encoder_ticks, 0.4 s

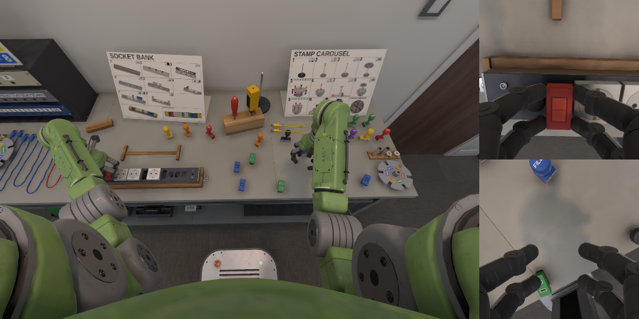R joints 9 -25 77 55 129 136 -119, 466 -257 126, 0 0 -100, -51 -86 0, 39, tips 18 -28 146, 18 27 147, -18 27 147, -18 -28 147. L joints 40 5 62 26 37 -112 86, 455 514 72, 0 0 -100, 0 -100 0, 23, tips 18 19 146, 18 -19 147, -18 -19 147, -18 19 146. Torso joints 745. Base. Camera 99 0 794, 49 -1 -87, -2 -100 0
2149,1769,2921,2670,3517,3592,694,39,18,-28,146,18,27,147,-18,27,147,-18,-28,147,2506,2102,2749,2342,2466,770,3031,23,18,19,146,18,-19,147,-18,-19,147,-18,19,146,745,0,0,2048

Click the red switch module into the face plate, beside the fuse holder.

2149,1769,2921,2670,3517,3592,694,39,18,-27,146,18,27,147,-18,27,147,-18,-28,147,2504,2099,2750,2343,2466,771,3032,8,19,16,146,18,-16,146,-18,-15,146,-18,15,145,745,0,0,2048
